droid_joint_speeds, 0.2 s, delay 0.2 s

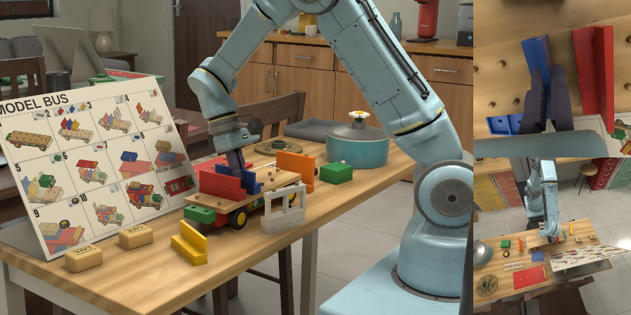R joints -24 30 -23 108 -10 78 -29, 467 55 99, -35 -1 -94, -2 100 0, 6. Torso joints 433. Camera -273 1010 485, 59 -76 -28, -79 -62 0

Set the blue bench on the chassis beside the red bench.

[0.00, 0.00, 0.00, 0.00, 0.00, 0.00, 0.00, 0.78, 0.000]
